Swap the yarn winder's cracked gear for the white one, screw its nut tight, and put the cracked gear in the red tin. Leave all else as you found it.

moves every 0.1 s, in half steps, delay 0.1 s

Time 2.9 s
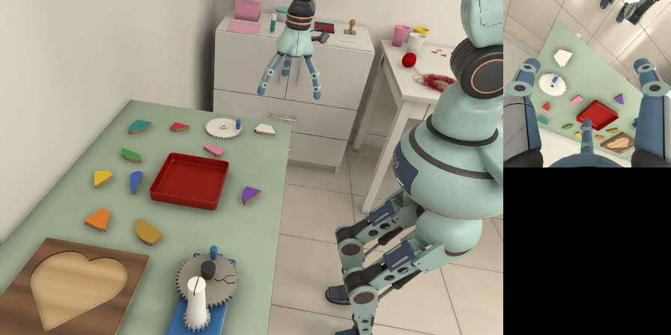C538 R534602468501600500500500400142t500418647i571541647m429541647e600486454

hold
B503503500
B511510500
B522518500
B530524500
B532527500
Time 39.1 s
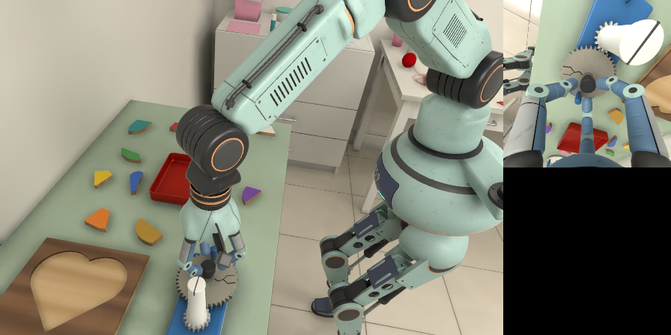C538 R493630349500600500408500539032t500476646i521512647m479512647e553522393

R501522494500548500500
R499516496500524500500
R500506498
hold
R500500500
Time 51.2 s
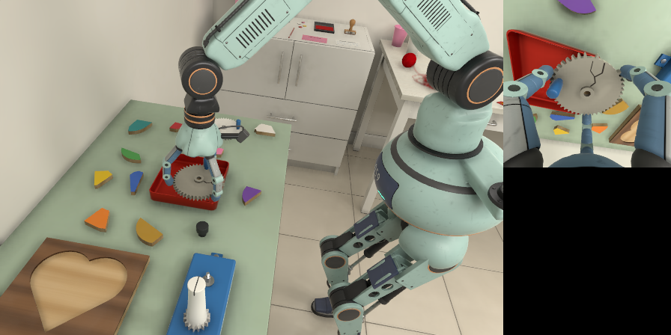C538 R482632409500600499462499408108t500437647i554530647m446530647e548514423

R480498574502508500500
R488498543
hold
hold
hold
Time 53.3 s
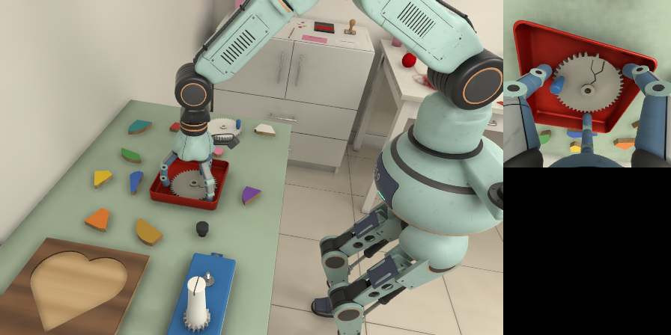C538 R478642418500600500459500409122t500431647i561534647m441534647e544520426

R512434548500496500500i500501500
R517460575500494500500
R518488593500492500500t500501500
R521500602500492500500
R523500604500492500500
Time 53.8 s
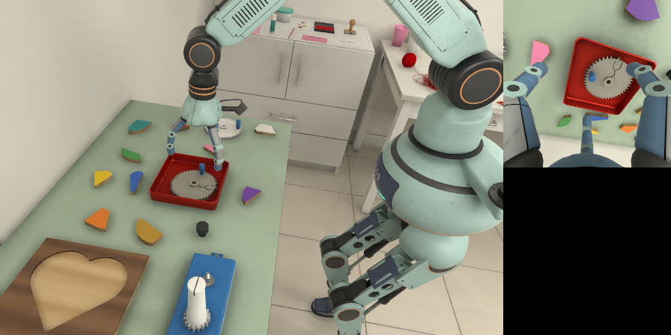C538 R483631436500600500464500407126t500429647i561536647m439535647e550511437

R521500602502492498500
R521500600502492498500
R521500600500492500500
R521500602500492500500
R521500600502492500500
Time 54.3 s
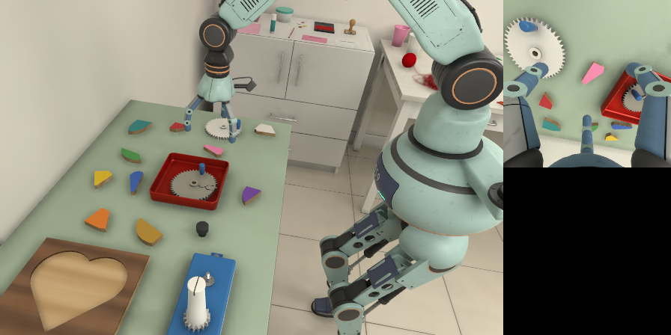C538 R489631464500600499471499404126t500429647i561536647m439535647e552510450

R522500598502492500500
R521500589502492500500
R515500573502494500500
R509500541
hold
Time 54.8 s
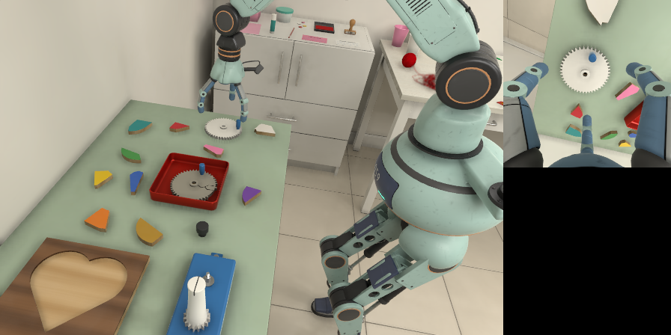C538 R494631486499600500477499403126t500429647i561536647m439535647e554511459

R500500500
hold
R498506498
R493530489t500504501i495497501m505497501
R490556483500500498500t500500499i501500500m499500500
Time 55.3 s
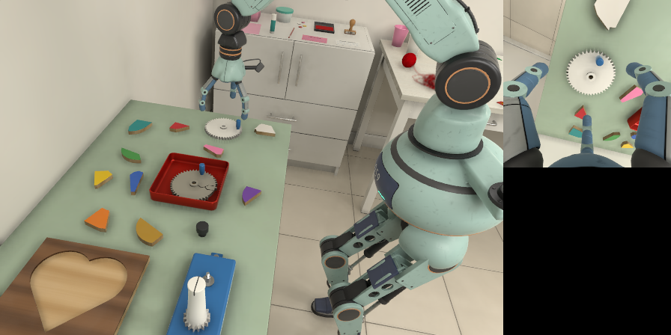C538 R494632488499600500477500403125t500429647i561536647m439535647e553513459

R492568487t500503501i496498501m504498501
R497564496t500499499i501501499m499501499
R500548500t500499500m499501499
R500528500i502501499
R500512498
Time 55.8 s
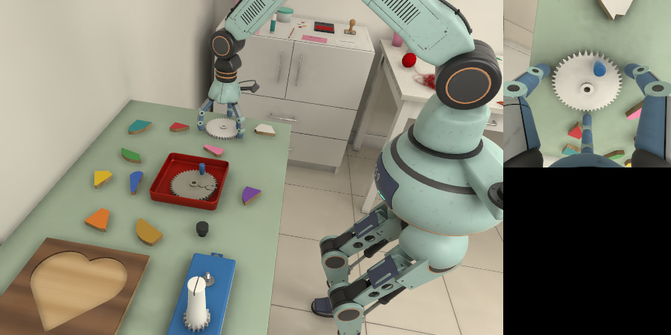C538 R493648485501600500477500403123t500430647i560535647m440535647e547522461

hold
hold
Rt500506500i495498500m504497500
hold
Ri494497500m505497500
Ri494497501m505497501
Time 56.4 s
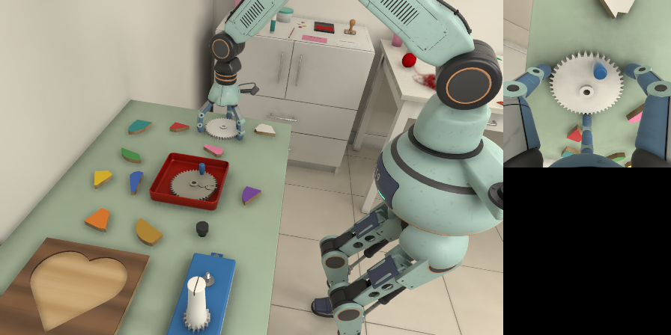C538 R493648485500600500477500403117t500434647i558533646m442533646e547522461

Rt500502500i494496501m506497501
Rt500502500i494496501
Rt500497500i494497501
Ri494497501m505498500
Ri494497501
Rm505497500
Rt500503500i496498501m503499501
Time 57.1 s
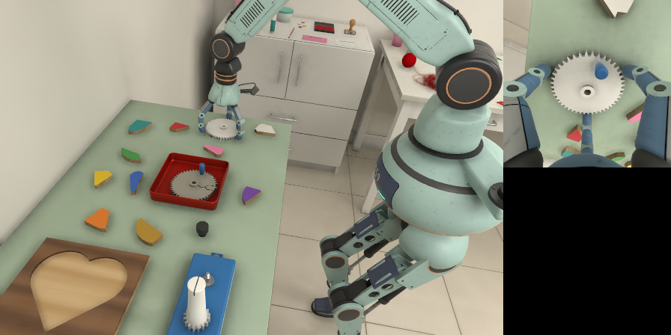C538 R493648485500600500477500403114t500432647i556532646m446531646e547522461

Rt500507500i492495501m507496501
R500502502t500509501i488494501m510494501
R500490502
R500472500t500506500i488494501m511494500
R501442494t500506500m511496500
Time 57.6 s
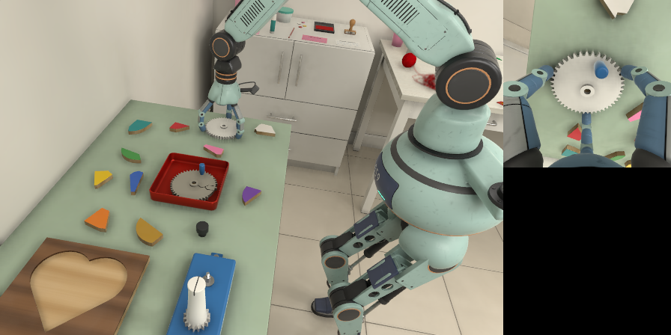C538 R492645485500600500477500403108t500437647i555531646m447529647e548520460

R502424482i489494501
R501436448m510497501
R501464415
R501484399
R502496391
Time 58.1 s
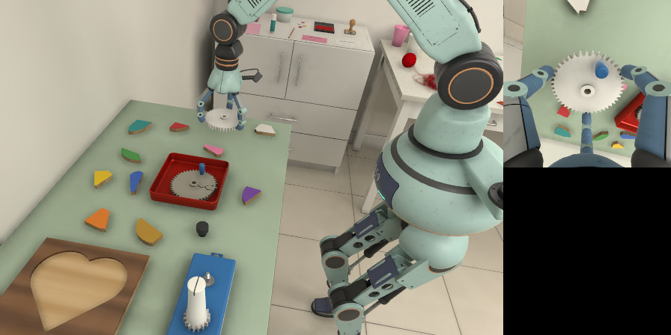C538 R493632468500600501477501403108t500437647i555531646m447529647e553509450

R502500391
R504500392498500500500
R502500393
R502500393m511497500
R504500394
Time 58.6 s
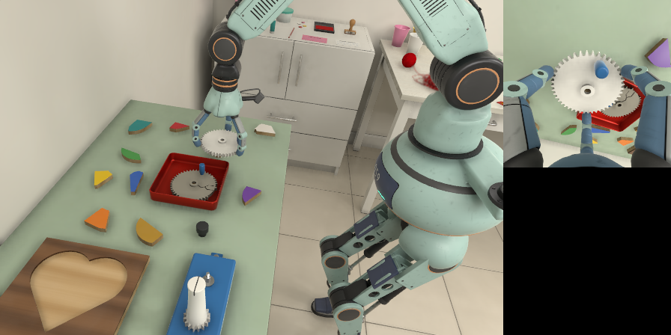C538 R493632438500600501477501403108t500437647i555531646m447529647e554507436

R504500394
R502500393
R502500391
R502500391
R502500389
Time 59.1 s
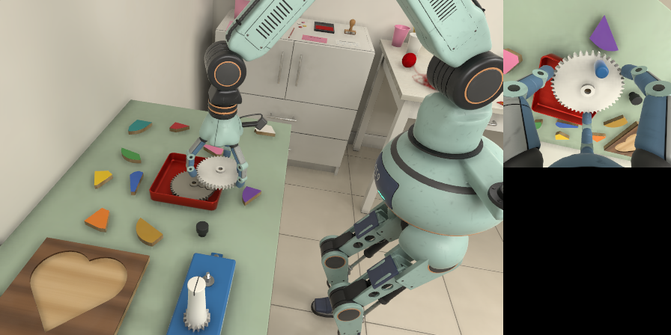C538 R494632409500600501477501403108t500437647i556531646m448530647e554508422

R502500391
R502498391
R501498395
R502500393
R502502393
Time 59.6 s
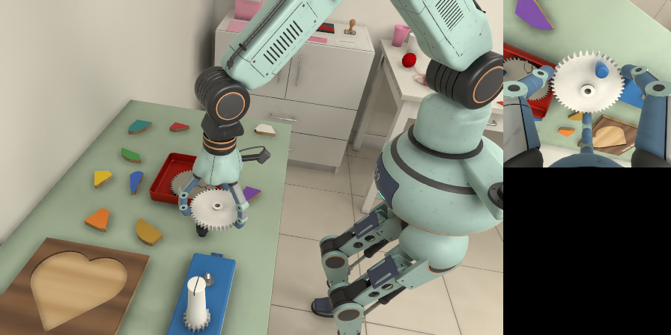C538 R494632379500600501477501403108t500437647i556531646m448530647e553513407

R502500393
R499500397
R496502403
R495502427498500500500
R495502449
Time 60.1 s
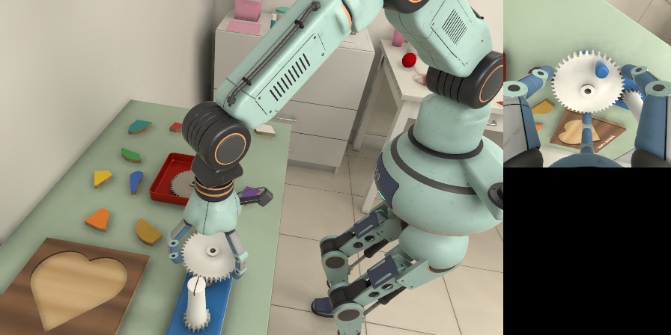C538 R493632352500600501477501403108t500437647i556531646m448530647e553522394

R495500475
hold
hold
hold
R498508498498498500500i487495501m510498500
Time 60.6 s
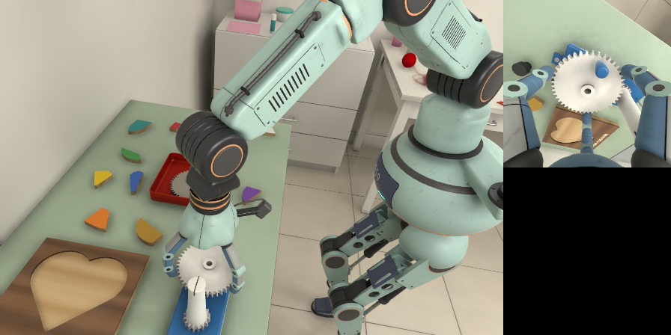C538 R493633349500600500477500403108t500437647i556531646m448530647e552524392

R497514496498496500500
R499518496500496500500
R498518498
R498518500
R500520500
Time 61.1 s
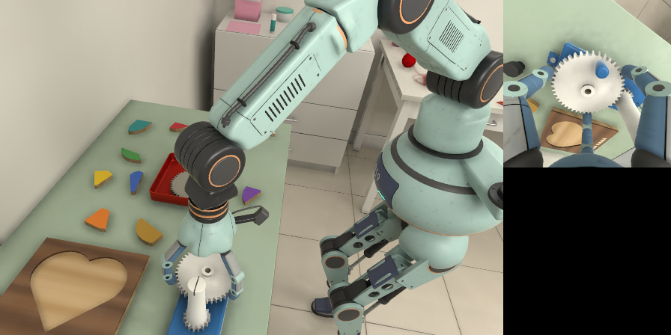C538 R492637348500600500480500402108t500438647i555531646m447530647e551527391

R500520500
R500518500
R500510500
R500504500
hold
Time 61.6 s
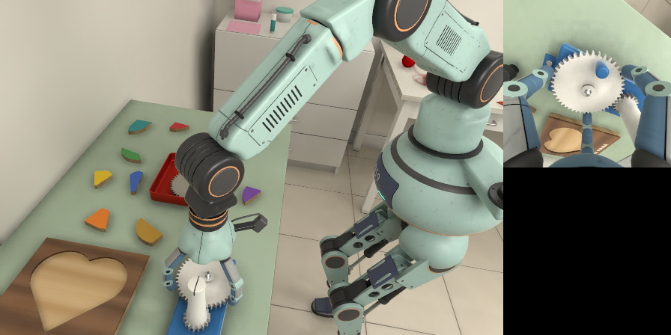C538 R492641348500600500480500402109t500438647i555531646m447531647e550529391

hold
R500502500500502500500t500504501i491496501m508498501
Rt500501500i497499500m503499500
R500500500t500499500i501501500m499501500
R500496500t500497500i503502500m497502500
R500484500t500495500i504502500m496502500
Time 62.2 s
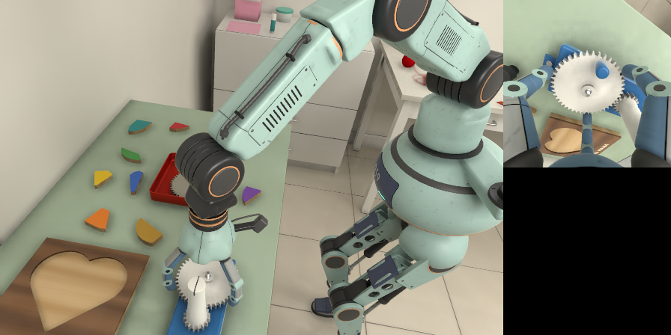C538 R492641348500600500479500402112t500436647i557533646m446532647e550529391

R502468500t500495500i504503500m494503500
R502450500i502501500
R504444501500498500500
R502462500i499500500
hold
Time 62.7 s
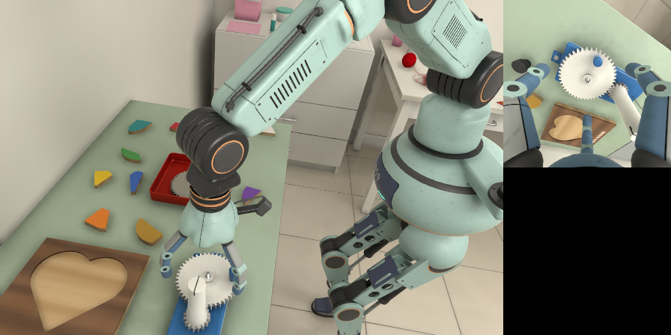C538 R493630348500600500480500402122t500431647i560534646m440534647e553522393

hold
hold
R505498527500496500500t500506500i494497500m505497500
R505498553500486500500t500512500i489494500m510494500
R499498566500456500500i489493500m510494500
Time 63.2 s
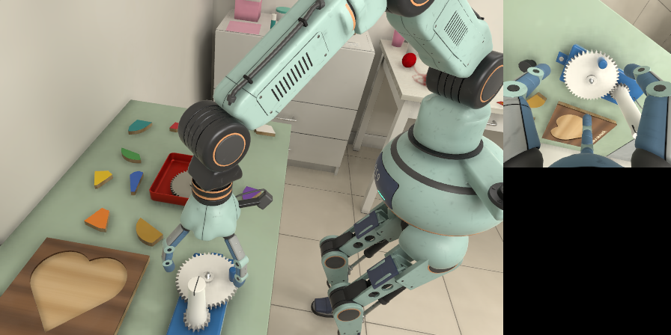C538 R493629354500600500484500401111t500437647i555532646m445532647e553519396

R494502566502424500500t500507500i489493500m510494500
R491504557502408502500t500504500i489494500m510494500
R490504547502406500500t500504500i489494500m510494500
R486504543502404500500t500506500i489494500m510494500
R485504540500404500500t500508500i490494500m510494500
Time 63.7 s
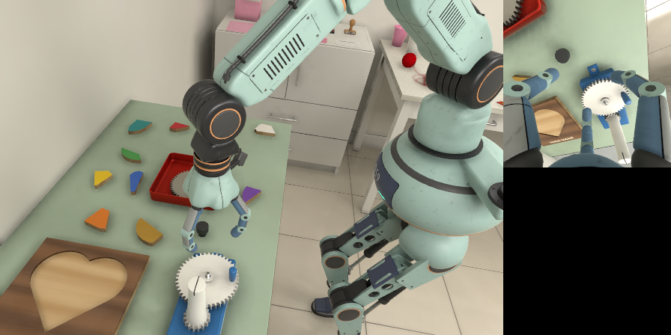C538 R491630369500600500562500421080t500447647i538522646m460523647e552516403

R487504541500404500500t500508500i490494500m511494500
R488504543502404502500t500511500i490494500m511494500
R489504541502406502500t500512500i496498500m510495500
R489504539502410500500t500512500i496498500m505497500
R491504523500444500500t500512500i497498500m503498500
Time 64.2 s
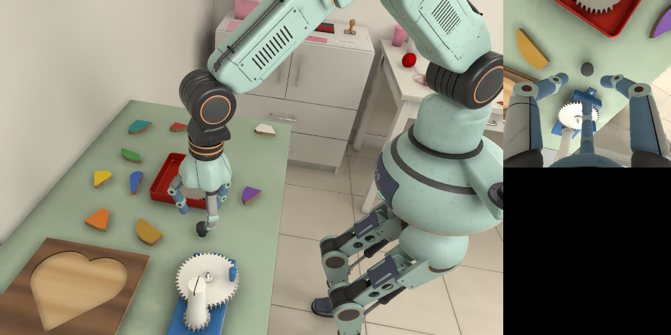C538 R488631380500600500600500499049t500463647i527516646m474515647e551515409

Rt500503499i495497499m505497499
Rt500505500i498499500m501499500
Rt500503499i497498499m504498499
R500502500t500504500i499500500m501500500
R500520500t500502499i497498499m504498499
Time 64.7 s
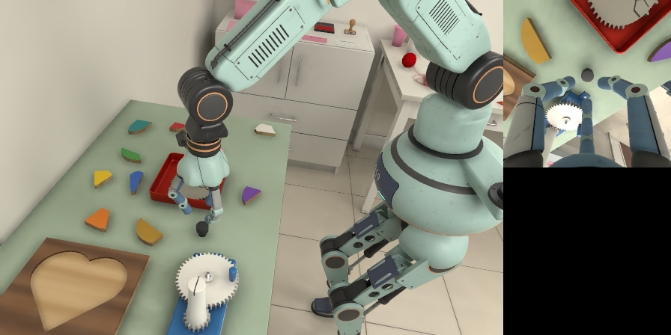C538 R487632381500600500600500507037t500472646i523513646m478513646e550516409

R500540500502500500500t500505498i493496498m507496497
R500550500t500501500i499499500m501499500
R500550500t500504499i497498499m503498499
R500538502t500499502i504502502m495503502
R500526502t500499501
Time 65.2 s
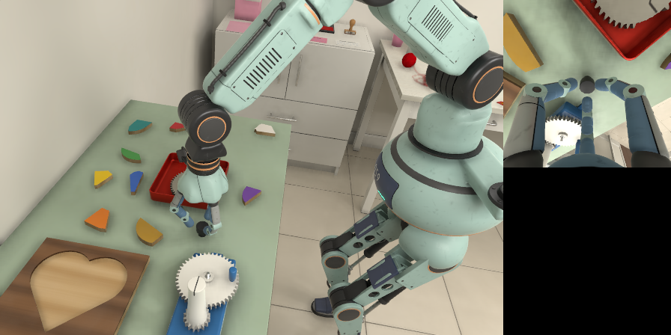C538 R487643381500600500600500507029t500476646i519511645m481511645e546522407

R500514500
hold
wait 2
Rt500505500i496497500m504497500
hold
Rt500505500i495497500m504497500
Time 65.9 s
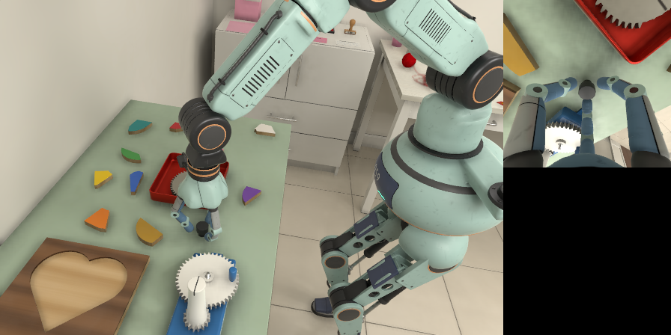C538 R487645381500600500600500507032t500476646i521512647m479512647e546523407

Rt500505500i495498500m505498500
Rt500505500i495498500m505498500
Rt500501500i499499500m501500500
Rt500504498i494496497m506496497
Rt500508496i488493494m511493494
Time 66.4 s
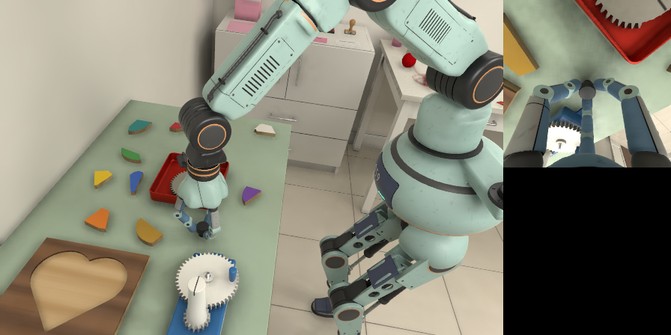C538 R487645381500600500600500507024t500480647i517510648m482510647e546523407

Rt500511495i485491492m514492492
Ri486492492
R500490500
R500472500
R501448496498498500500
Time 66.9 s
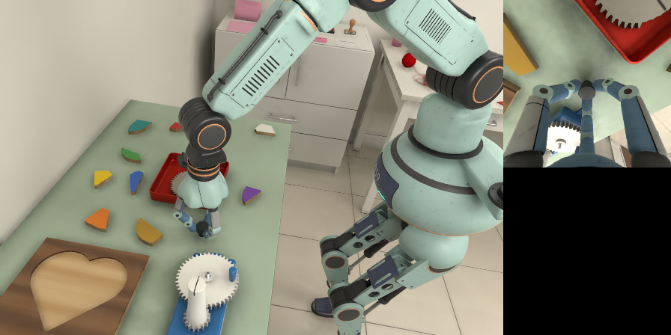C538 R487643381500600500600500507021t500481646i516509646m484509646e547521408

R501426492
R506428471500492500500
R512446439500480500500
R515470415500474500500
R516486407500472500500
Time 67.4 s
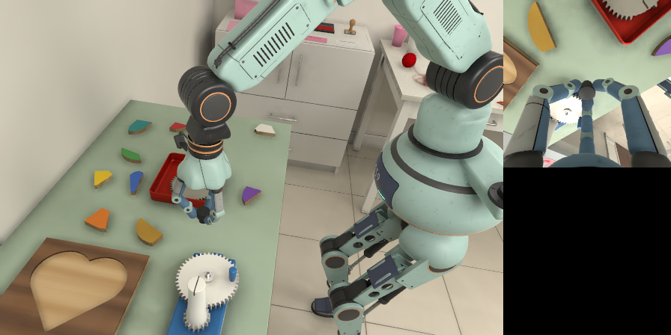C538 R489627372500600500598501518021t500481646i516509646m484509646e553515404

R516496407500470498500
R516502411500472500500
R513510431500478500500
R508518457500488500500
R502520482500494500500
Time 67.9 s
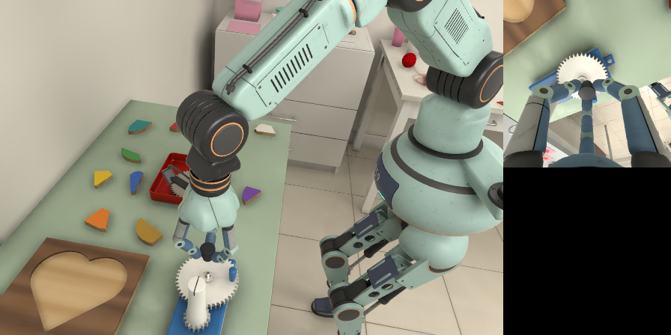C538 R493627351500600500592500539021t500481646i516509646m484509646e554520394

hold
R500502500498500500500
hold
hold
R500506500
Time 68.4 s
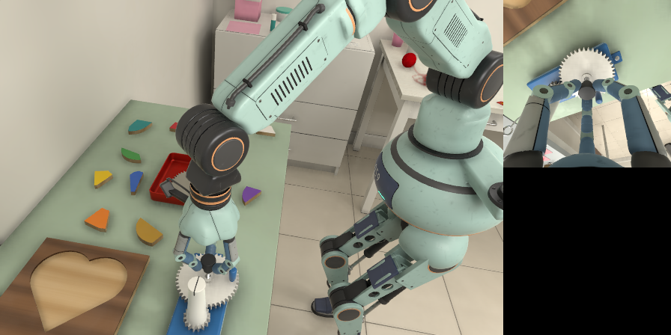C538 R493630348500600500591500542021t500481646i516509646m484509646e553522393

R500512500
R500514500
R500514500
R500514500
R500514500
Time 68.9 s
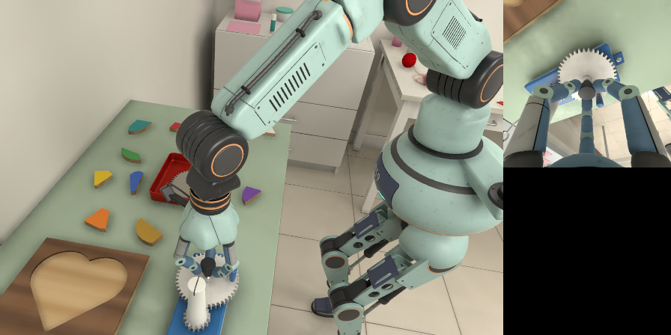C538 R493633348500600500591500542021t500481646i516509646m484509646e552524392

Ri487492493m512492494
hold
hold
R500504500500546500500
R500504500500594500500
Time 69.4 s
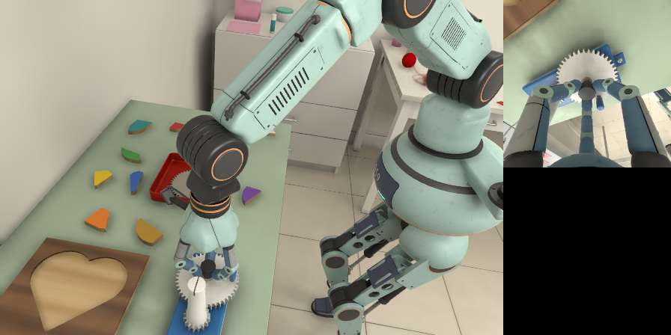C538 R493634348500600500596500529021t500482646i516509646m483509646e552524392

R500504500500610500500
R500504500498610500500
R500504500498608498500
R500504500498610498500
R500504500500612498500
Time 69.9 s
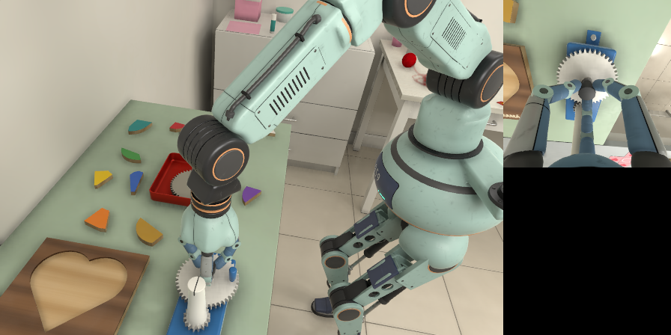C538 R493634348500600500580500440021t500482646i516509646m483509646e552524392

R500504500500610498500
R500504500500612500500
R500504500498612500500
R500504500498612500500
R500504500498610498500
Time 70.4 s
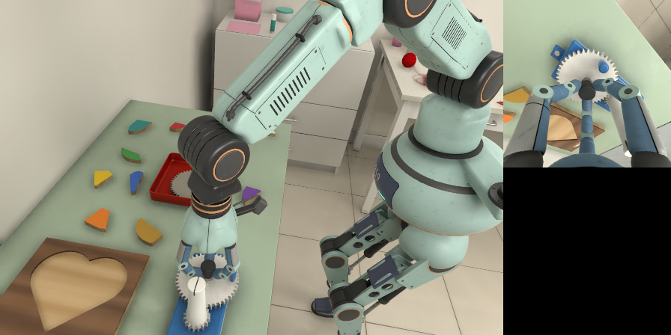C538 R493634348499600500488500401021t500482646i516509646m483509646e552524392

R500504500498610498500
R500504500500610498500
R500504500500610500500
R500504500498610500500
R500504502498612500500
